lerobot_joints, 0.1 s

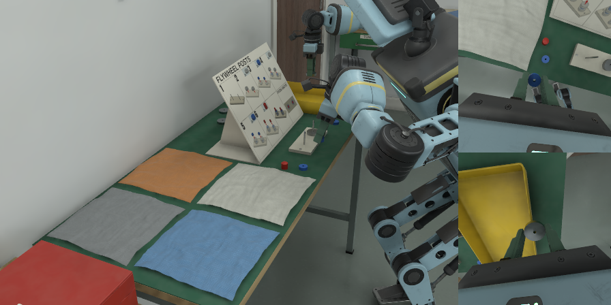R joints 93 105 -50 112 101 -96 33, 344 -548 101, 0 1 -100, -37 -93 -1, 41. L joints 126 40 -70 128 -92 98 -119, 443 125 134, 27 -13 -95, -42 -91 0, 25. Torso joints 288. Base. Camera 708 1338 721, -1 -89 -46, -100 3 -4
{"right_j1.pos": 92.7, "right_j2.pos": 104.8, "right_j3.pos": -49.7, "right_j4.pos": 112.5, "right_j5.pos": 101.4, "right_j6.pos": -95.8, "right_j7.pos": 32.7, "right_grip.pos": 37, "left_j1.pos": 126.1, "left_j2.pos": 40.2, "left_j3.pos": -69.7, "left_j4.pos": 127.6, "left_j5.pos": -91.7, "left_j6.pos": 97.7, "left_j7.pos": -118.7, "left_grip.pos": 23, "t1.pos": 288.3, "forward.pos": 0.0, "left.pos": 0.0, "turn_left.pos": 0.0}

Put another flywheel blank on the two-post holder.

{"right_j1.pos": 92.7, "right_j2.pos": 104.8, "right_j3.pos": -49.7, "right_j4.pos": 112.3, "right_j5.pos": 101.3, "right_j6.pos": -95.9, "right_j7.pos": 32.6, "right_grip.pos": 32, "left_j1.pos": 126.1, "left_j2.pos": 40.1, "left_j3.pos": -69.7, "left_j4.pos": 127.6, "left_j5.pos": -91.7, "left_j6.pos": 97.8, "left_j7.pos": -118.6, "left_grip.pos": 18, "t1.pos": 288.3, "forward.pos": 4.6, "left.pos": 27.6, "turn_left.pos": -3.7}
